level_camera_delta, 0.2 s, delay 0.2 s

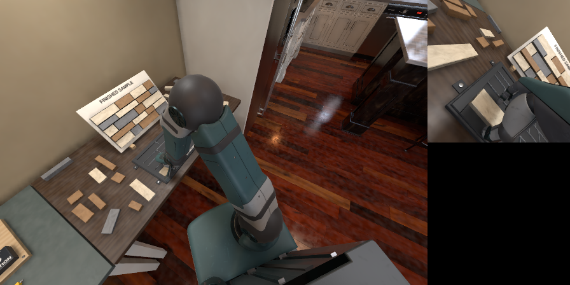R -231 721 395, 8 99 14, -87 0 49, 35, tips 15 12 124, 16 79 126, 6 44 72. Base. Camera 1573, 0 80 60, 100 0 0

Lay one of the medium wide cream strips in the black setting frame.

R500495500500500500499t499500501i499501500m500500502 B500500500
